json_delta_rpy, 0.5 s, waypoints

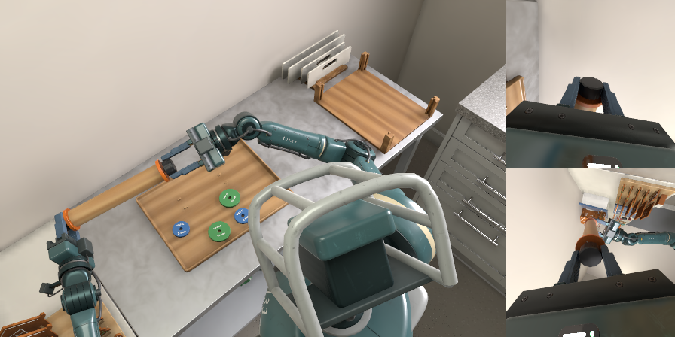R 547 -65 294, 38 90 -23, -84 23 -48, 39. L 653 194 228, 91 -40 -8, 16 18 97, 39. Base. Camera -37 241 1148, 41 -41 -81, -73 -68 -2

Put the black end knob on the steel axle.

{"right": {"position": {"x": -0.4, "y": 0.6, "z": 0.1}, "rotation": {"roll": 8.8, "pitch": 24.4, "yaw": -4.5}, "grip": 0.49}, "left": {"position": {"x": -1.2, "y": -2.0, "z": 1.6}, "rotation": {"roll": -0.8, "pitch": 0.0, "yaw": -0.2}, "grip": 0.25}}
